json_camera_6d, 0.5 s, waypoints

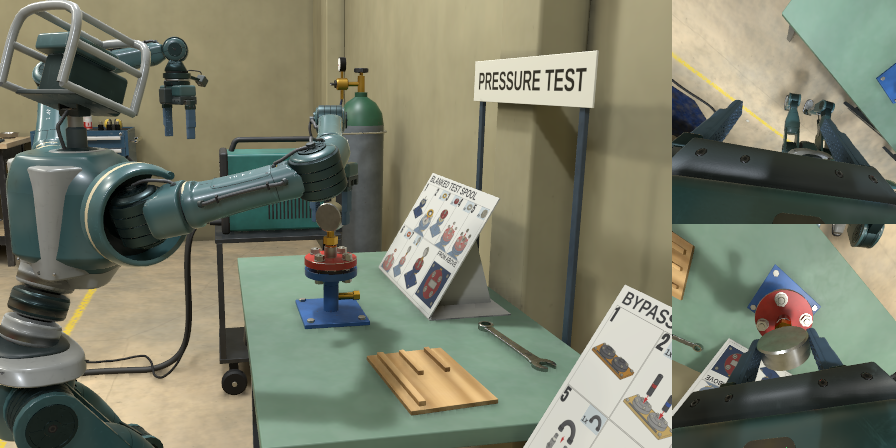R -12 -14 1418, 0 98 21, -88 -10 46, 62. L -405 -236 1699, 0 98 21, 65 16 -74, 110. Base. Camera 499, 0 -98 -21
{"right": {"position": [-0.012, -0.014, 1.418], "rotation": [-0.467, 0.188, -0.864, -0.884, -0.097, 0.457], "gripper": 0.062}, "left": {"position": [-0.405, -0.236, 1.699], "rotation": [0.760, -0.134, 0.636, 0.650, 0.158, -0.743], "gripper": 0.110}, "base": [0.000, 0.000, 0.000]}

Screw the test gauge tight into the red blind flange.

{"right": {"position": [-0.012, -0.014, 1.418], "rotation": [-1.000, 0.001, -0.020, -0.020, -0.216, 0.976], "gripper": 0.053}, "left": {"position": [-0.405, -0.236, 1.699], "rotation": [0.760, -0.134, 0.636, 0.650, 0.158, -0.743], "gripper": 0.110}, "base": [0.000, 0.000, 0.000]}
